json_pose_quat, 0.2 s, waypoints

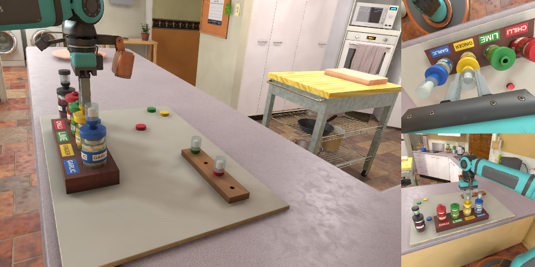R 401 204 187, 0 0 -100, -3 100 0, 28. Camera 345 -563 432, 42 82 -40, 90 -42 9
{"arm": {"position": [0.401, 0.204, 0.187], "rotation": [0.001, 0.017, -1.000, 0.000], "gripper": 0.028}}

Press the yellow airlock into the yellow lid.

{"arm": {"position": [0.401, 0.204, 0.184], "rotation": [0.001, 0.005, -1.000, 0.000], "gripper": 0.042}}
